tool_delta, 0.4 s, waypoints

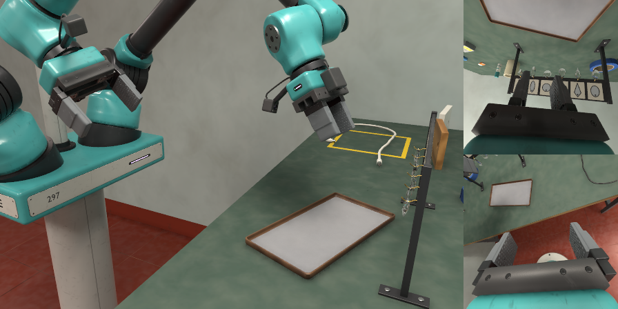R -193 143 596, 66 69 -28, -54 19 -82, 94. L 180 185 645, 40 82 -41, 72 0 69, 38. Camera 377, 0 34 94, 100 0 0

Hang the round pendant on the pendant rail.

done
